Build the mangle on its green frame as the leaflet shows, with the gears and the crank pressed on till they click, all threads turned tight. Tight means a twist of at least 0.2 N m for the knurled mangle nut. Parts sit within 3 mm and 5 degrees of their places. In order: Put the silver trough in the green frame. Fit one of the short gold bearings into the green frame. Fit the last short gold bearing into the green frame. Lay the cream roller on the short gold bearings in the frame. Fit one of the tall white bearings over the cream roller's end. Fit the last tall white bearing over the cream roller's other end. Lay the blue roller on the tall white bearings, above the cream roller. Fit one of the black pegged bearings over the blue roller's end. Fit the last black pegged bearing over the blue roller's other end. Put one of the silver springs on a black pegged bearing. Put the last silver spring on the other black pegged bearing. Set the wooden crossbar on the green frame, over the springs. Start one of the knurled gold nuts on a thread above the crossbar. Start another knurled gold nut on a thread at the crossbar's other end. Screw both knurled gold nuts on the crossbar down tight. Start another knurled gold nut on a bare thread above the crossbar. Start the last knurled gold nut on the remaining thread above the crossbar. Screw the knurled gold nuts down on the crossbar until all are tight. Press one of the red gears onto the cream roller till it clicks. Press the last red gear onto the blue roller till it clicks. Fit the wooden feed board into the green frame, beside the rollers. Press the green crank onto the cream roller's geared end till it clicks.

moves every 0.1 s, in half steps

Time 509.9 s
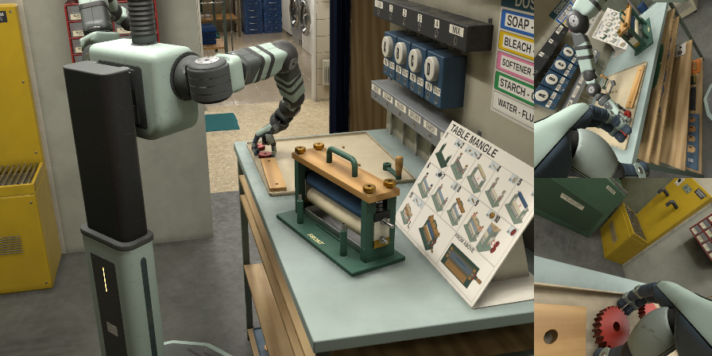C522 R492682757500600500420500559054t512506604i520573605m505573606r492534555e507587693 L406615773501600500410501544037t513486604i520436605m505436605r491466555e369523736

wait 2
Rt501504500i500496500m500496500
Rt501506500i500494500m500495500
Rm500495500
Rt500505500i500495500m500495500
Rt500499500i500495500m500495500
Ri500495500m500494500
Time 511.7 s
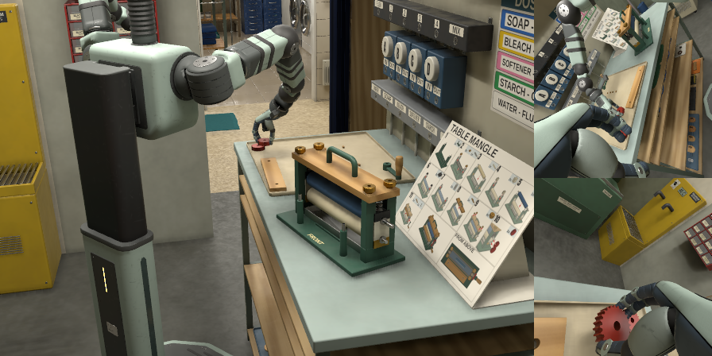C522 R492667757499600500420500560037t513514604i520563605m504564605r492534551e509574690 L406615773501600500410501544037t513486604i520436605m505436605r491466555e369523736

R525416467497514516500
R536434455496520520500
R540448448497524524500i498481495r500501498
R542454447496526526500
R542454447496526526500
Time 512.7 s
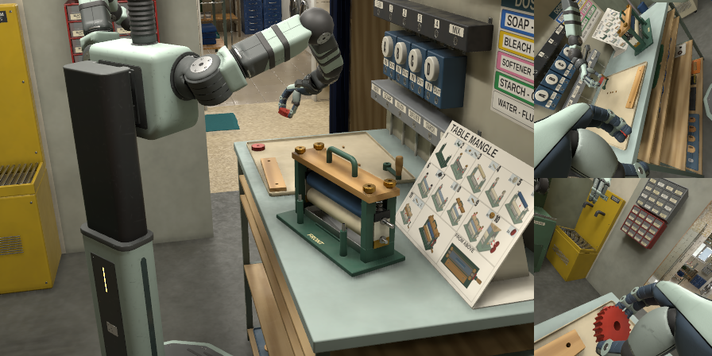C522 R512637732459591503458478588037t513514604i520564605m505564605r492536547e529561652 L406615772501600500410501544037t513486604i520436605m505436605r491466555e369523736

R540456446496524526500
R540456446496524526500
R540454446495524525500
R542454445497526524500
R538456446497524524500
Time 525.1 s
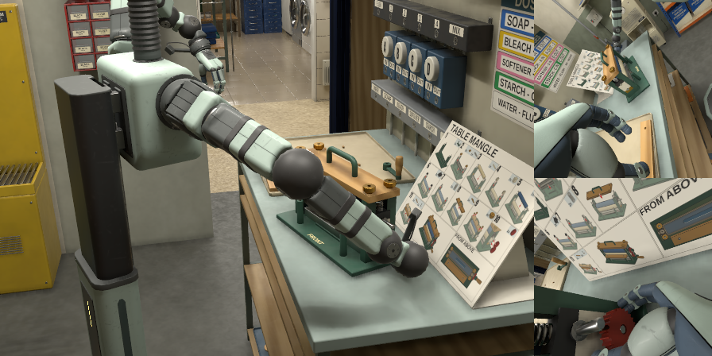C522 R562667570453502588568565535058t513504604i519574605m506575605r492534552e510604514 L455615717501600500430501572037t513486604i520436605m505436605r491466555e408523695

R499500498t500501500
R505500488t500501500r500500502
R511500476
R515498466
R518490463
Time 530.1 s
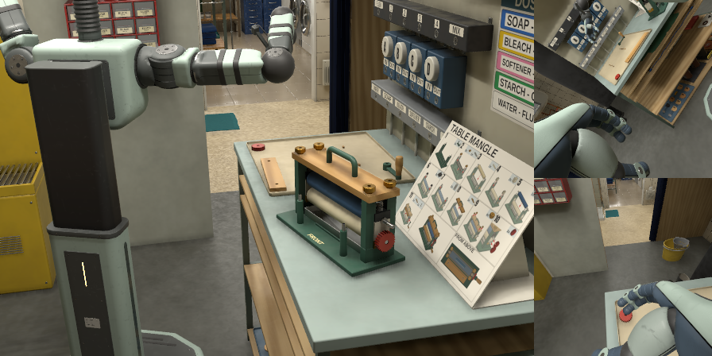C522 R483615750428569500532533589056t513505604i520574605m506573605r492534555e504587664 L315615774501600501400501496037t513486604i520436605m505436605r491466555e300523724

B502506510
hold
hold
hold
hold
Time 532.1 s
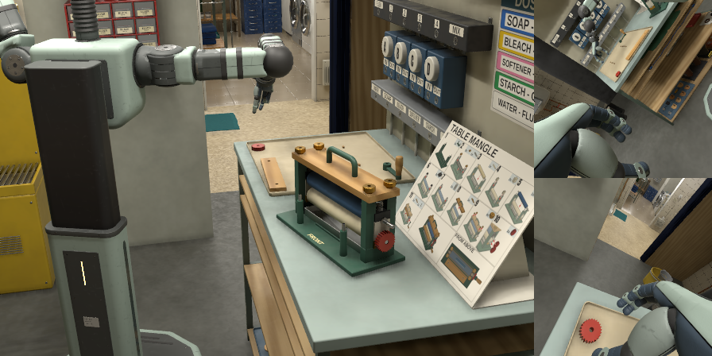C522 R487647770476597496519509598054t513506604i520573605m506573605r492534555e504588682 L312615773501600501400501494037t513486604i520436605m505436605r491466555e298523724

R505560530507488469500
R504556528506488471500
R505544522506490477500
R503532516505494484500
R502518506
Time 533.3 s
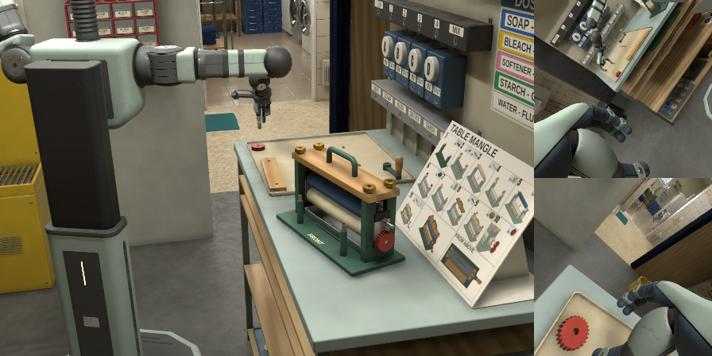C522 R489661778499600500510500600054t513506604i520573605m506573605r492534555e503590690 L312615774501600501400501494037t513486604i520436605m505436605r491466555e298523724

R486562502
R482570503e495530518
R487570500e495526518
R495560497e496520514
R500540500
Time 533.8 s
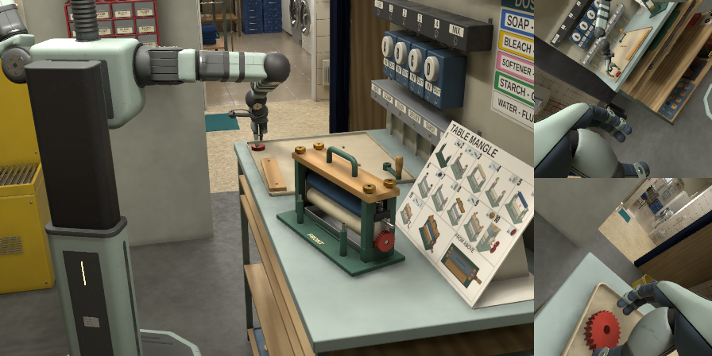C522 R486678779500600500510500600054t513506604i520573605m506573605r492534555e502596695 L312615774501600501400501494037t513486604i520436605m505436605r491466555e298524724

R499528498
R499514498
hold
hold
Rt500502500i500497500m500498500
Rt500506500i500494500m500495500
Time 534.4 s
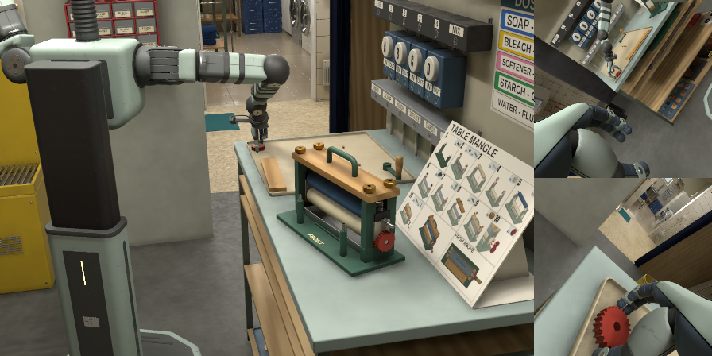C522 R486682779500600500510500600054t513506604i520572605m506572605r492534555e501597696 L312615774501600501400501494037t513486604i520436605m505436605r491466555e298524724

hold
Rt500505500i500495500m500495500
Rt499500500i500495500m500495500
Rt500499500i500495500m500495500
Ri500495500m500495500
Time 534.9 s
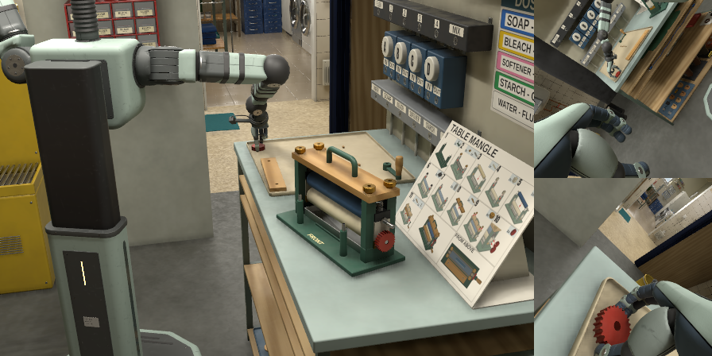C522 R486682779500600500510500600042t513510604i520564605m505565605r492534555e501597696 L312615773501600501400501494037t513486604i520436605m505436605r491466555e298524724

Ri500501500m500495500
Rm500494500
Rt500509500i500497500m500497499
Rt501523496i499489498m499492496r500500498
Rt503535491i498483496m499486494
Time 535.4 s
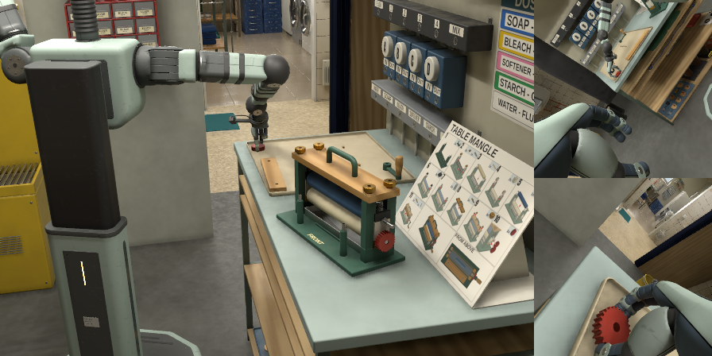C522 R486682779500600500510500600038t512511604i520562605m505562605r492534554e501597696 L312615773501600501400501494037t513486604i520436605m505436605r491466555e298524724

R499498498t502531492i499486497r500500497
R498482501t503532491i499484496m500484495
R498462501i499483496r500500498
R499438498t503534490i498482495m500483494r500500498
R499418496501498502500t503536488i497481495m499482493r500500498
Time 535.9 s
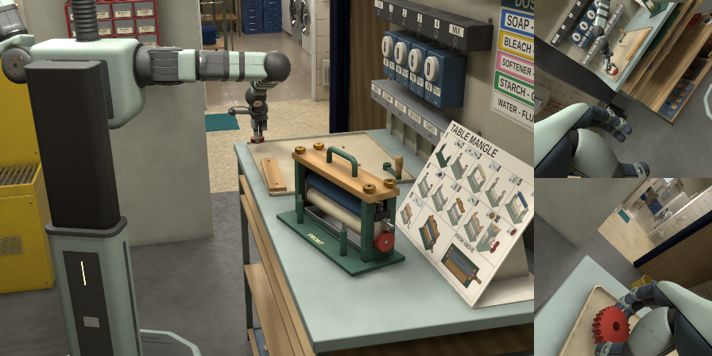C522 R486672779500600500510500600037t512512605i521561605m505561605r492534551e502595694 L312615774501600501400501494037t513486604i520436605m505436605r491466555e298524724

R496406493500500508500i497482495r500500498
R494404487499502517500r500500498
R490416482499502525500
R487428479500502534500
R487438477499502536500i498481495r500501499
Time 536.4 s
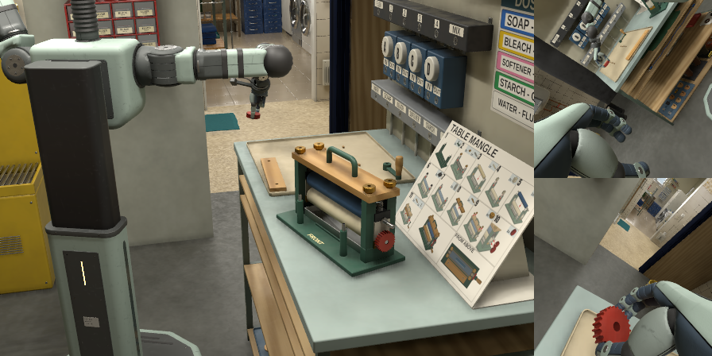C522 R483650775479598500511502599036t512512604i520562605m504561605r492534549e503589685 L312615774501600501400501494037t513486604i520436605m505436605r491466555e298524724

R485440478499502536500
R484440476499504536500
R484440476499504536500
R484440476499502536500r500501499
R487440477499502536500
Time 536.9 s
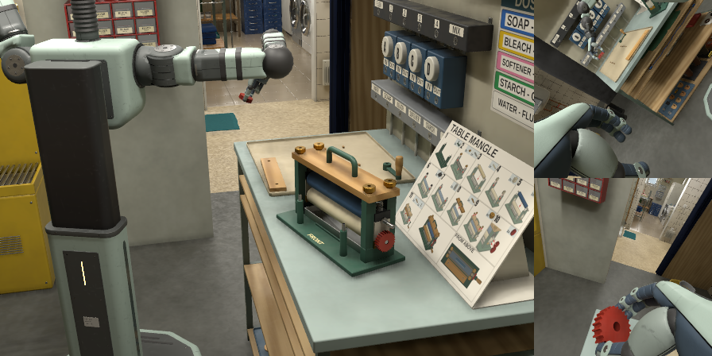C522 R478633769448586500512508599036t512512604i520562605m504561605r492535548e504587678 L312615773501600501400501494037t513486604i520436605m505436605r491466555e298524724

R487442477499502536500
R485442478499502536500
R485444478501504535500
R485448478500504534500
R488458481500502527500
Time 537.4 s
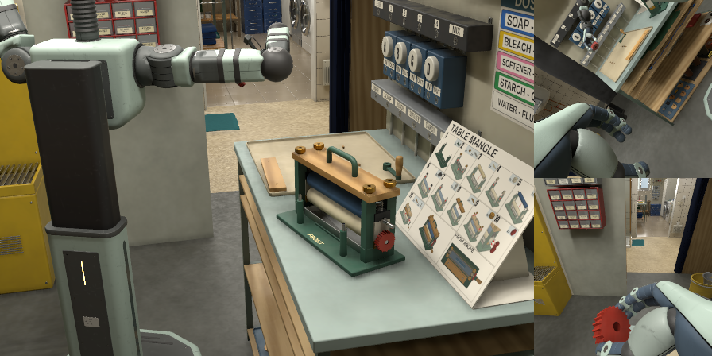C522 R473618764424565501512512599036t512512604i520562605m504561605r492536547e503588671 L312615773501600501400501494037t513486604i520436605m505436605r491466555e298524724

R492470488500500519500
R496486493
hold
hold
hold
B499498498
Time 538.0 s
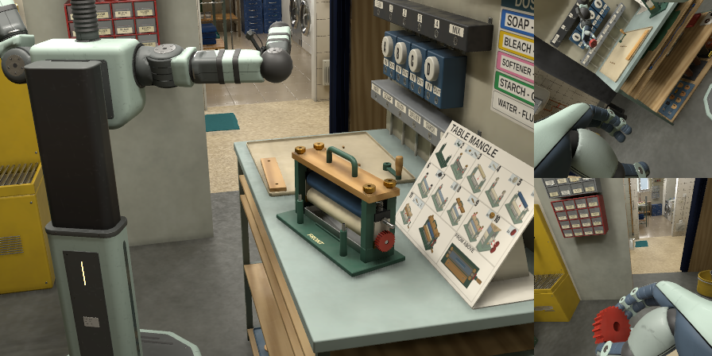C522 R473615763420560501511513599036t512513604i520562605m504561605r492536547e503588669 L312615773501600501400501494037t513486604i520436605m505436605r491466555e298524724

B495492493
B489484485
B482475476
B476467468
B472461462
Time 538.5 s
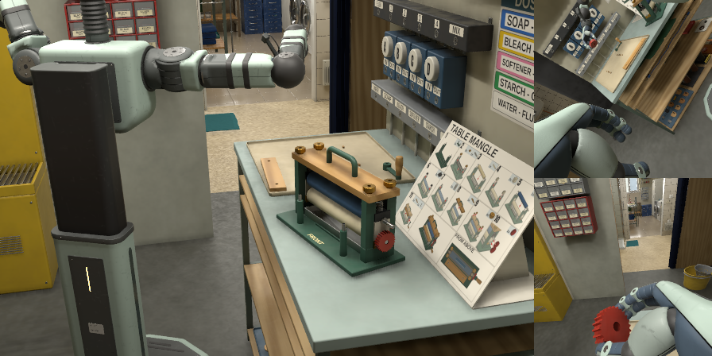C522 R489615744421561508519513597036t512513604i520562605m504561605r492536547e511588651 L330615767501600500400501502037t513486604i520436605m505436605r491466555e310523720

B468456456
B464451452
B461447448
B459445446
B458445445
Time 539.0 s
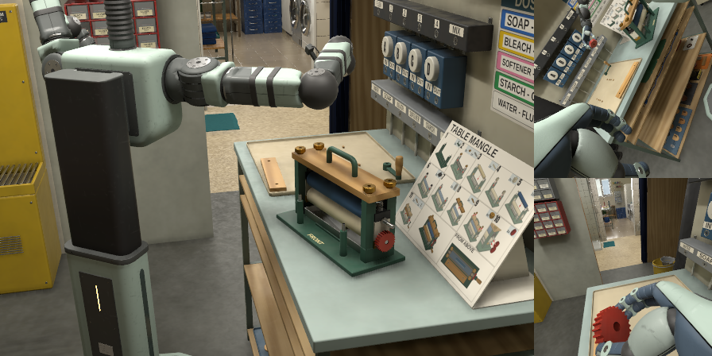C522 R520615700423561521535513593036t512513604i520562605m504561605r492536547e526588602 L367615750501600500402501519037t513486604i520436605m505436605r491466555e340523706

B459446446
B461447448
B464450451
B467455455
B471461461
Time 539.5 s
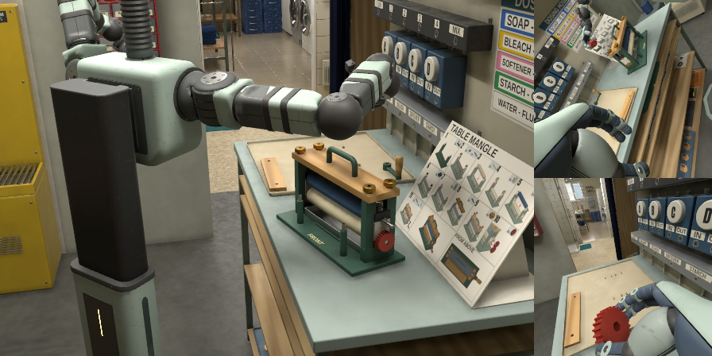C522 R546615641429560536553513584036t512512604i520562605m504561605r492536547e531588549 L406615721501600500408501538037t513486604i520436605m505436605r491466555e369524686

B476467467
R493498504500500500500 B482474475
B487482483
Rt502535488r499501500 B493491491
hold
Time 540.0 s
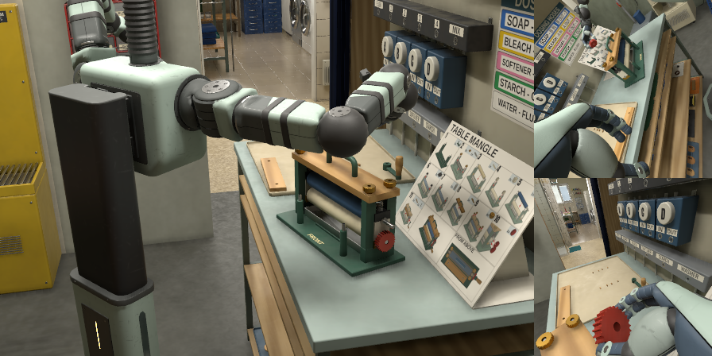C522 R551615620431560541559513580036t511512604i520562605m504561605r491536547e531588525 L418614710501600500411501545037t513486604i520436605m505436605r491466555e380524675

hold
hold
hold
hold
hold
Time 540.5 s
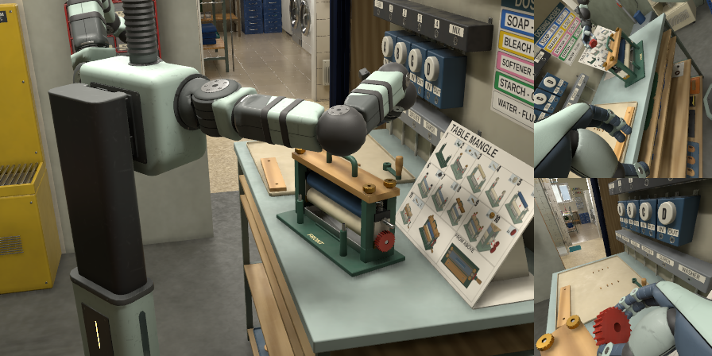C522 R551615621431560541559513580036t510512604i520561605m504561605r491536547e531588525 L418615710501600500411501545037t513486604i520436605m505436605r491466555e380524675

hold
Rt506536489m501483494
hold
hold
R502502485503502501500
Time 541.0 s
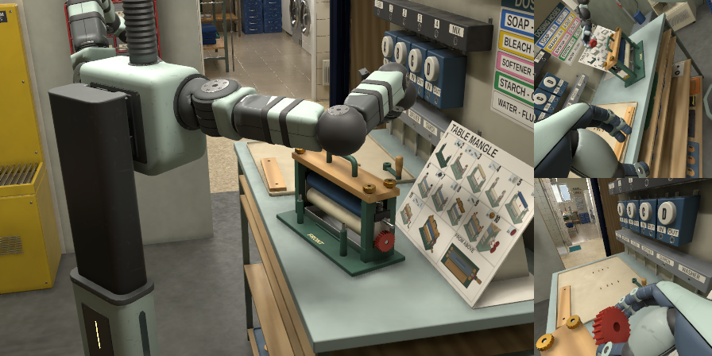C522 R551615621431560541559513580037t511512604i520561605m506561605r491536547e531588525 L417615710501600500411501545037t513486604i520436605m505436605r491466555e380524675

R508506464506506505500
R514510437509510508500
R520514414512514511500
R522516403513516515500
R523518399515516516500
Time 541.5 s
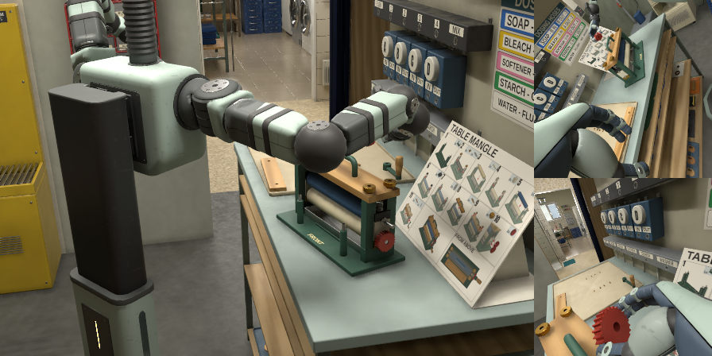C522 R555617604432550553566512574037t511512604i520561605m506561605r491536547e520592515 L417615710501600500411501545037t513486604i520436605m505436605r491466555e380524675

R525518398515516514500
R525518398515516514500
R524520401515516514500
R524524401515516514500t506536488i497481494
R523536405515518516500
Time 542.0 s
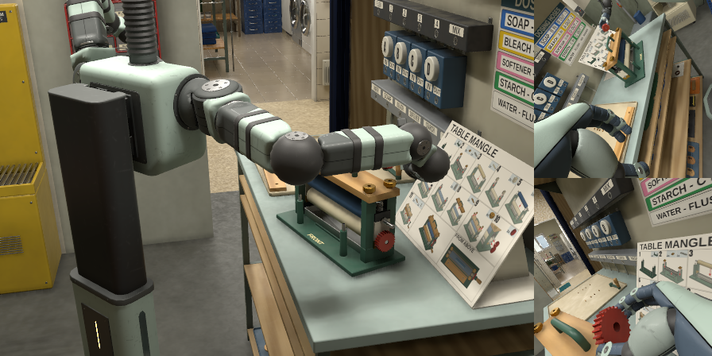C522 R563622575436531570576511564037t512512604i519561605m506561605r491536547e510594508 L417615710501600500411501545037t513486604i520436605m505436605r491466555e380524675

R520550410515518516500
R516566422515518516500
R513580435515520516500
R510590451515518516500
R507596462515518514500
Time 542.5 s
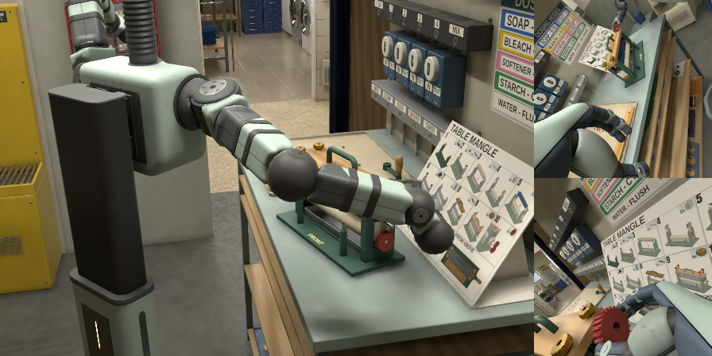C522 R568642558446510584584515552037t513512604i519561605m506561605r491536547e508602508 L417615710501600500411501545037t513486604i520436605m505436605r491466555e380524675

R504592474512516513500
R501580483510514512500
R493556498507508508500
R486530515503504503500
R484510524
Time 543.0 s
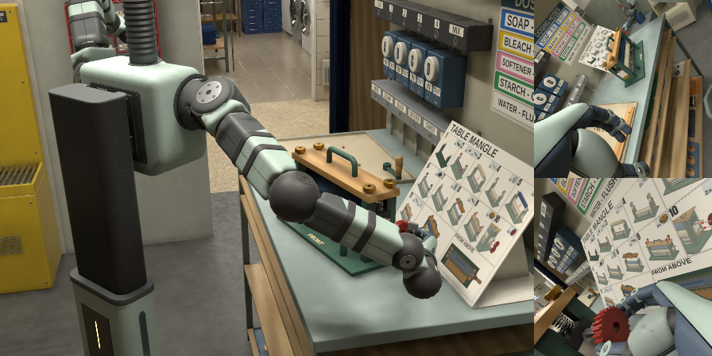C522 R567656557453500588587517546037t513512604i519561605m506561605r491536547e508613512 L418615710501600500411501545037t513486604i520436605m505436605r491466555e380524675

R486502521500502500500
R490500516
hold
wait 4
R498502501
hold
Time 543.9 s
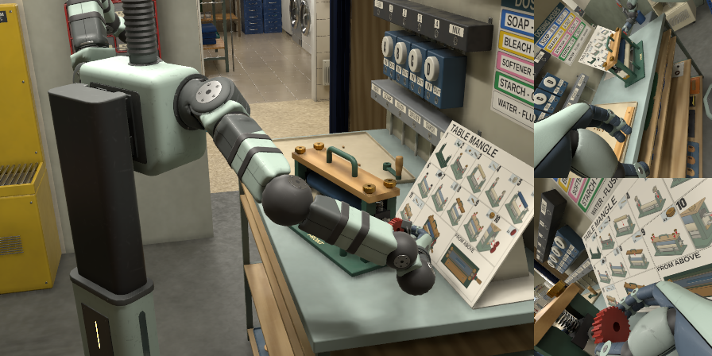C522 R566656560454500589587518545037t513512604i519561605m506561605r491536547e505615510 L417615710501600500411501545037t513486604i520436605m505436605r491466555e380524675

hold
R501500502
R501502504502500499500t503536488
R500506508
R497506509501500497500
R495502510
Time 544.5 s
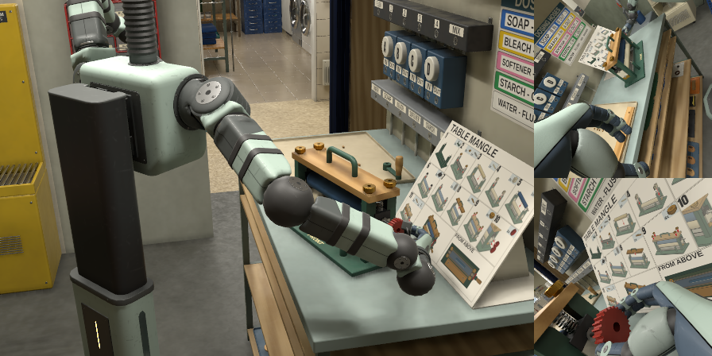C522 R566657562454500589587517546037t512512604i519561605m506561605r491536547e506616511 L417615710501600500411501545037t513486604i520436605m505436605r491466555e380524675

R495500510
R493500511
R491502511
R492500513
R495500510
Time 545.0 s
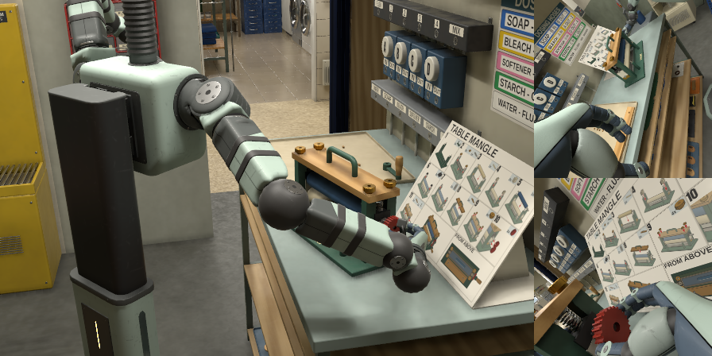C522 R564657565454500589588516546037t512512604i519561605m506561605r491536547e504617510 L417615710501600500411501545037t513486604i520436605m505436605r491466555e380524675

hold
hold
hold
R493502511t504541485i499479494m499481493
R486502523t504542484i499478493
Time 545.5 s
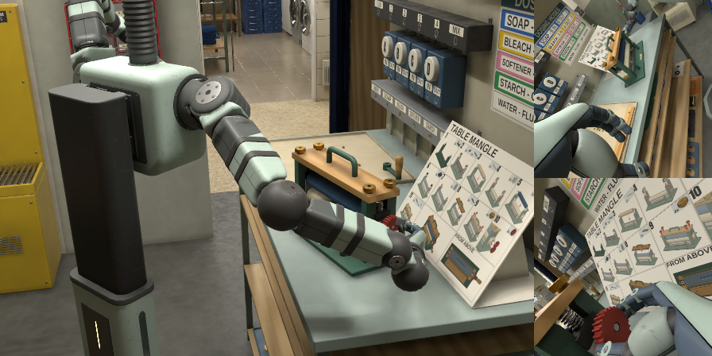C522 R564657565454500589588516546037t512512604i519561605m506561605r491536547e503617510 L417615710501600500411501545037t513486604i520436605m505436605r491466555e380524675

R485500526
R485500526
R488500521
R488500521
R484502528
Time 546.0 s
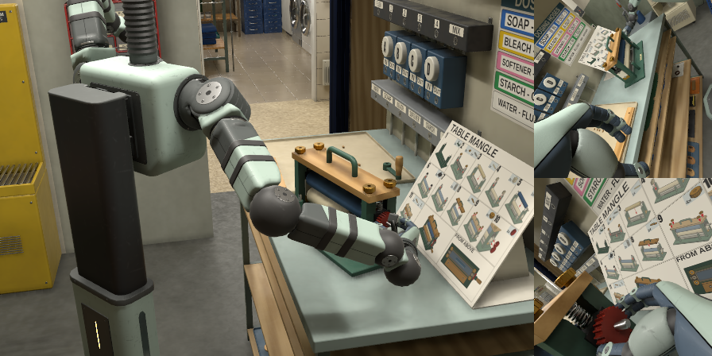C522 R562657570455500589588516545036t510512604i521561605m505561605r491536547e499619509 L418614710501600500411501545037t513486604i520436605m505436605r491466555e380524675

R482500531i497479493m499479491
R482500529
R485500526
R488500516501496502500
R492500507
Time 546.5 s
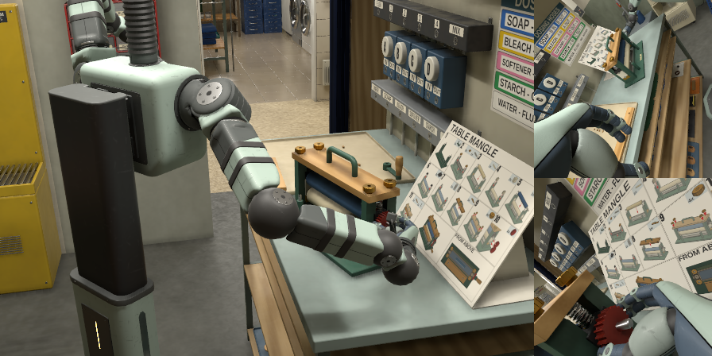C522 R561657571454500589588516545035t509512604i520560605m504560604r491536547e499620509 L418614710501600500411501545037t513486604i520436605m505436605r491466555e380524675

R496502501
R500502494
R501502491
R505502490
R506502486
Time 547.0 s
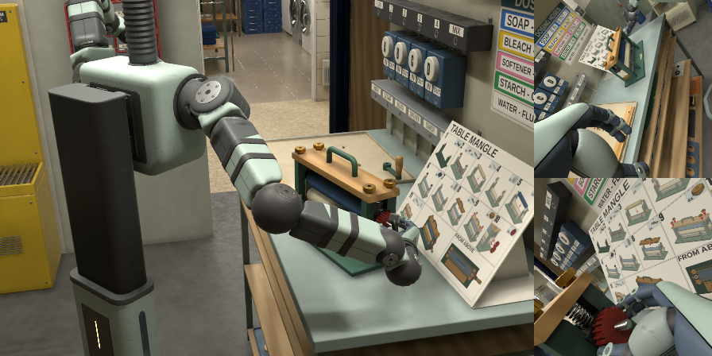C522 R562657570453499588587516546036t510512604i520560605m504560604r491536547e501619510 L417615711501600500410501544037t513486604i520436605m505436605r491466555e380524675

R506502486
hold
hold
hold
hold
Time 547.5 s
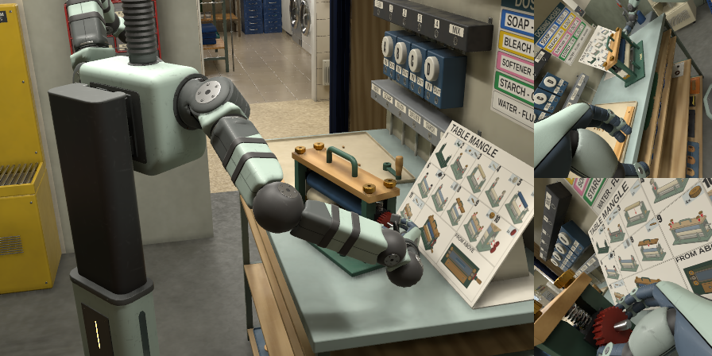C522 R562657569453499588587516546036t510512604i520560605m504560605r491536547e501618510 L417615711501600500411501545037t513486604i520436605m505436605r491466555e380524675

L497504499499494503500
L494510500498478507500e520496498
L487518504495456512500e542492495
R504502486 L480522510494436514500e558490492
L474520517496418514500e572492490
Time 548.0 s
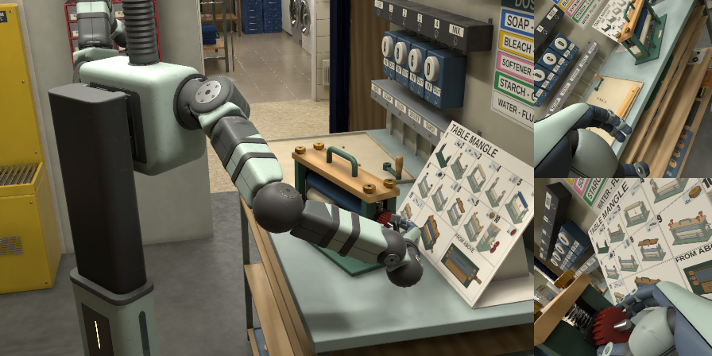C522 R562657569453499588587516546036t510512604i520561605m504560605r491536547e501618510 L414619713493600495401493509037t513486604i520436605m505436605r491466555e388522674

L472512523499408511500e584494487
L473500527504406505500e590500485
R505502488 L474488531510410499500e585506484
L480480531515420493500e577508485
L485478526514438491500e561510487
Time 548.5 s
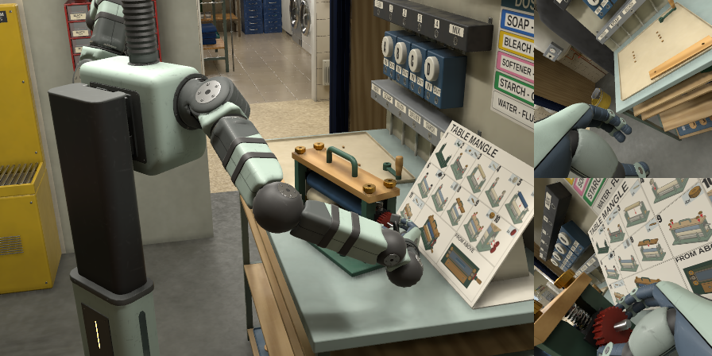C522 R562657569453499588587516546036t510512604i520561605m504560605r491536547e501618510 L408617722497600496425495434037t513486604i520436605m505436605r491466555e410522670

L491482518510458493500e541510491
L494488508506478494500e521506493
hold
hold
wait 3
L500500494
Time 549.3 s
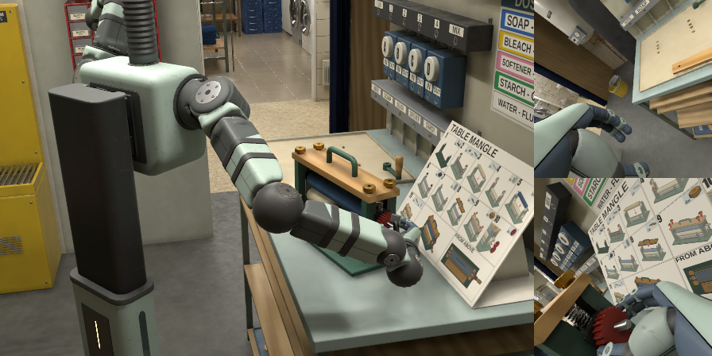C522 R562657569453499588587516546036t510512604i520561605m504560605r491536547e501618510 L407615724500600500435500424037t513486604i520436605m505436605r491466555e415524669

hold
L500498494
hold
Rt505542484i498480494
Rt504535490i498484496m501484494
Rt501514498i499494499m501494498
Rt500499500i499500500m499500500
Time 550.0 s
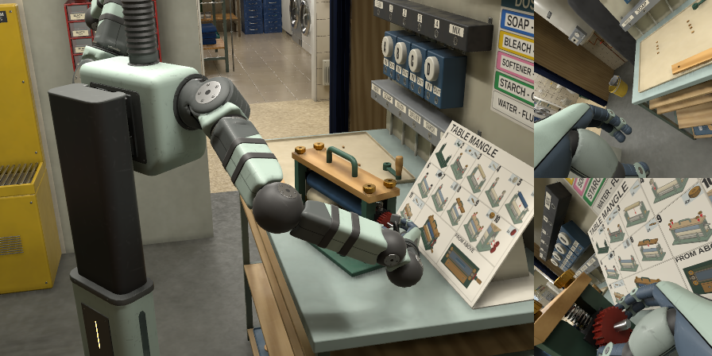C522 R562657569453499589587516546037t510511604i520561605m505560605r491536547e501618510 L407615724500600500435500424037t513486604i520436605m505436605r491466555e415524668

Ri500501500m499500500
Rm499500500
Rt501500500i500501500m500500499
Rt500498500i500502500m500502500
Rt501495500i500506500m501507500r500499502
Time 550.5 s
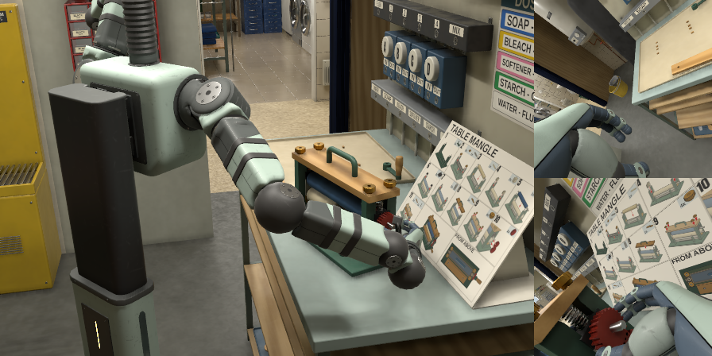C522 R563657568454499589587516546041t509509604i520564605m503563605r491536547e502618510 L407614723500600500435500424037t513486604i520436605m505436605r491466555e415524668

Rt502494500i500509500m501511500r500498505
Ri500510500m501510500r501498506
Rt502498500i500506500m501505500r501499505
Rt501500500i500502500m501502500r500499503
R499500498t501501500r500500502 L501502502
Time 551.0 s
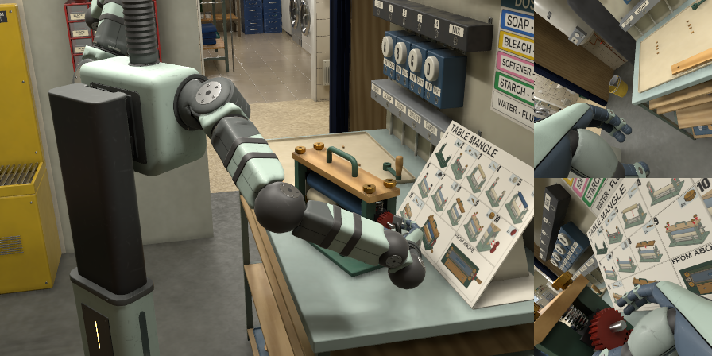C522 R563657568453499588587516546057t512504604i520574605m505573605r492534554e502618510 L407614723500600500435500424037t513486604i520436605m505436605r491466555e415524668

R504500486 L518502503500504500500
R513500473r500500501 L539502503500510500500
R520500462 L564502505500514500500
R522494457 L583502506500518500500
R519472461499500498500 L594502504500520500500
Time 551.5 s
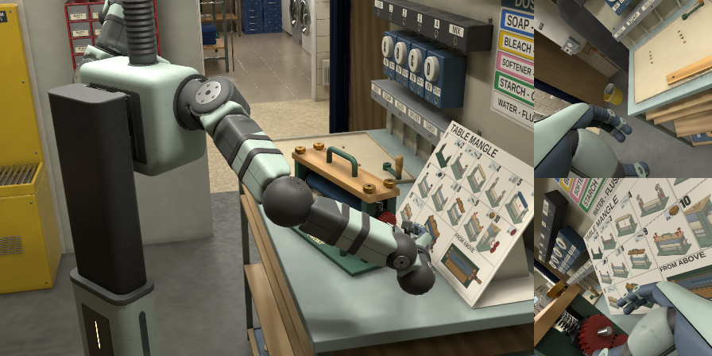C522 R567656560453499589587516546057t512504604i520574605m505574605r492534555e506615511 L420614724500600500428500431037t513486604i520436605m505436605r491466555e422526666

R515450468496500499500 L594502500502522499500
R502430493488502495500 L591502495502522499500
R490418522481502491500e457466469 L584502493499520498500e520504483
R481412539474504489500 L567502492499516498500e498494488
R478414551469504489500 L546502494501512497500e489490491
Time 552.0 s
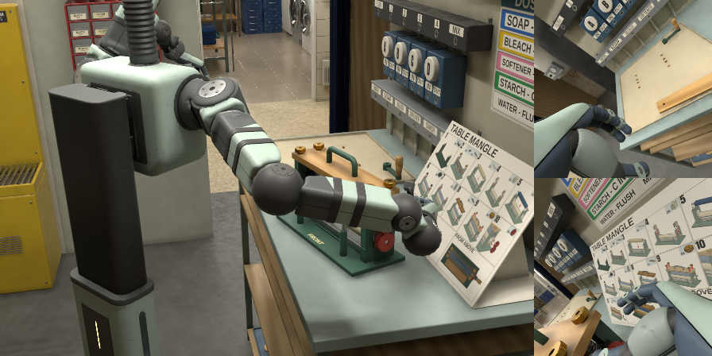C522 R567638561455514588589518542057t512504604i520574605m505574605r492534555e499606505 L443615723499600500416499445037t513486604i520436605m505436605r491466555e429528662

R473422561469504489500 L524502497e492494496
R469430570469504489500
R468440579471504488500 L498502501500500500500
R467450583471504488500
R467458583472504490500
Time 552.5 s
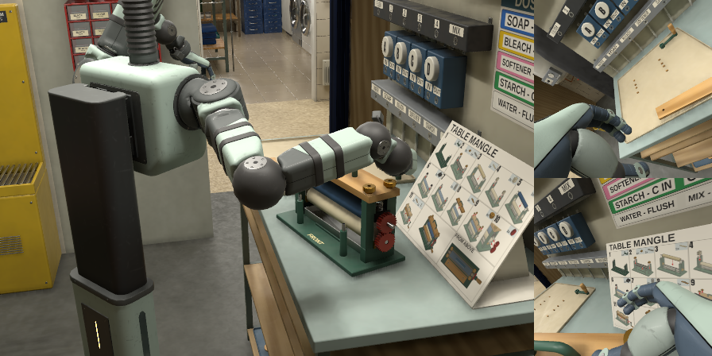C522 R560622580462543582592519533057t512504604i520574605m505574605r492534555e494602502 L446615723500600500415500447037t513486604i520436605m505436605r491466555e428527661

R469462581474504491500
R474470565479504492500
R481480546486502494500
R489490524492500496500
hold
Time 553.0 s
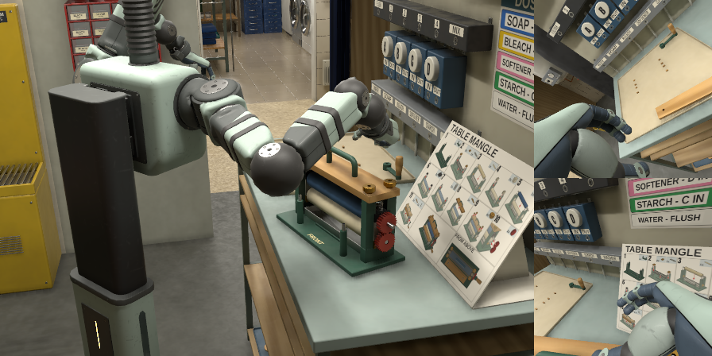C522 R555615595467559574594518527057t512504604i520574605m505574605r492534555e501597504 L446615723500600500415500447037t513486604i520436605m505436605r491466555e428527661

hold
hold
hold
hold
L498502501
L497502503
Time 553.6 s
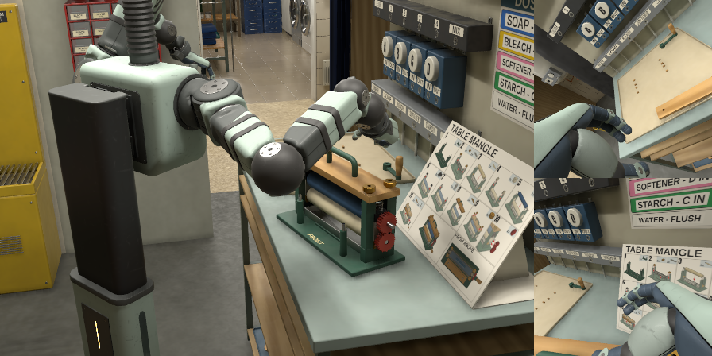C522 R555615595467559574594518528057t512504604i520574605m505574605r492534555e501597504 L446615723500600500415500447037t513486604i520436605m505436605r491466555e428527661

hold
hold
hold
Lt500499500i499498500m498497500r501504500
Lt500490501i498487500m498489501r500500505
Li498487500m499487502r500499507
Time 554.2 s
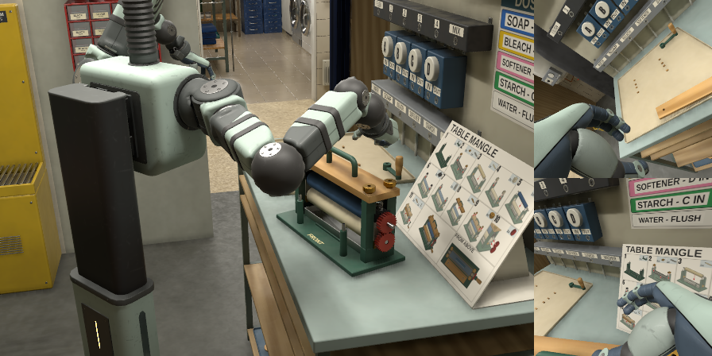C522 R555615595467559574594518528057t512504604i520574605m505574605r492534555e501597504 L446615723500600500415500447038t513484604i519433606m504433606r492468556e428527662

Lt500492500i499487499m500487501r499499507
Li500487498m500487500r499498507
Li501487498m500487499r499497507
Li501490498m500487498r499497507
Li501492498m500487497r500496507
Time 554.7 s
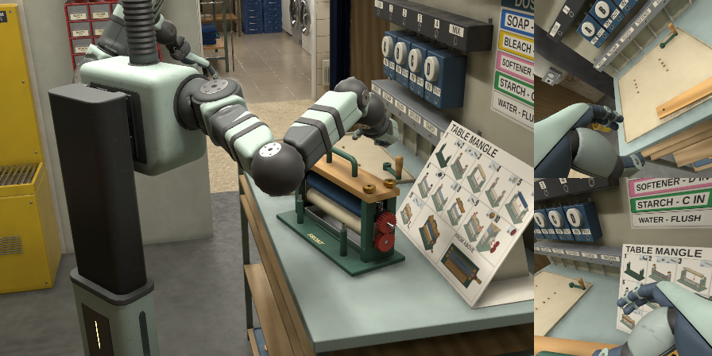C522 R555615595467559574594518528057t512504604i520574605m505574605r492534555e501597504 L446615723500600500415500447051t513475604i518411603m503411606r490464568e428527662

Li500493497m500489497r500496507
Li500494498r500495507
Li500496498r500494507
Li500497499m500499500r500494506
Lt500508500i500497499r501504501
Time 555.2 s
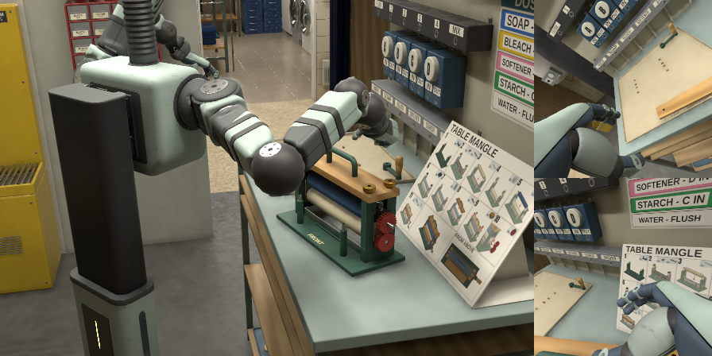C522 R555615595467559574594518528057t512504604i520574605m505574605r492534555e501597504 L446615723500600500415500447062t513476604i519402600m503400603r490456580e428527662

Lt500501500r500502503
Lt500499500i500498499r500493506
Lr500493506
Lr500492506
Lr500491505
